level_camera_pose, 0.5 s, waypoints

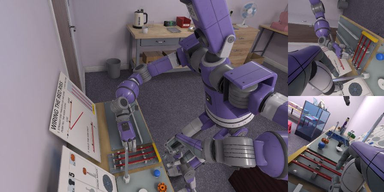R -6 680 485, 21 94 -28, 23 -33 -92, 6, tips 18 32 106, 18 63 108, 6 43 74, -10 40 66. L 110 498 319, -69 69 -21, 29 0 -96, 5, tips 15 -33 124, 15 -61 126, 6 -44 74, -10 -40 66. Base. Camera 710, 4 60 80, 100 -7 0
R499670371521594472523467408006t500500500i500500500m500500500r500500500 L528624330431569479529500404005t500500500i500500500m500500500r500500500 B500500500

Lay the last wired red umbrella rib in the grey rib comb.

R498664373521594472523467408012t500494501i500505499 Li500501500m500500499r500500499
